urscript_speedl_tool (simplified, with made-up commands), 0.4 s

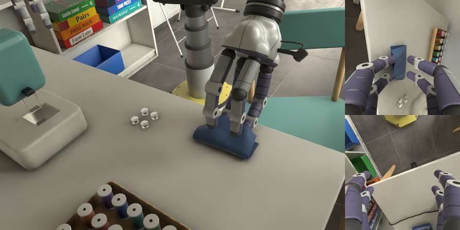R -597 382 1142, 0 100 0, 53 0 -85, 202, tips 29 -117 235, 29 116 235, -29 116 235, -29 -116 235. L 71 468 517, -37 77 -52, -45 -64 -62, 29, tips 29 27 234, 29 -27 234, -29 -27 234, -29 27 234. Camera 516, -8 64 77, 99 13 0

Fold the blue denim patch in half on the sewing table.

right: speedl(in_tool([0.000, 0.000, 0.000, 0.00, 0.00, 0.00]), a=5)
right: rq_move(0)
right: set_thumb([0.000, 0.000, 0.000])
right: set_index([0.000, 0.000, 0.000])
right: set_middle([0.000, 0.000, 0.000])
right: set_ring([0.000, 0.000, 0.000])
left: speedl(in_tool([0.001, -0.035, -0.062, 0.00, -0.01, 0.01]), a=5)
left: rq_move(218)
left: set_thumb([0.000, 0.000, 0.000])
left: set_index([0.000, 0.000, 0.000])
left: set_middle([0.000, 0.000, 0.000])
left: set_ring([0.000, 0.000, 0.000])
